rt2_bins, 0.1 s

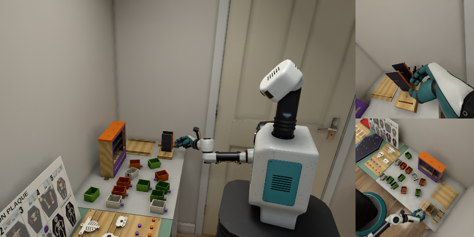R 499 -520 86, 88 13 -46, 15 -99 1, 12, tips 15 33 124, 24 61 125, 6 60 125, -10 40 66, -22 40 59. Base. Camera 134 800 831, 25 -89 -39, -96 -29 5

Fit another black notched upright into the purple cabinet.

0 130 127 126 128 128 128 223 128 128 128 128 128 128 128 128 128 128 128 128 128 128 128 128 128 128
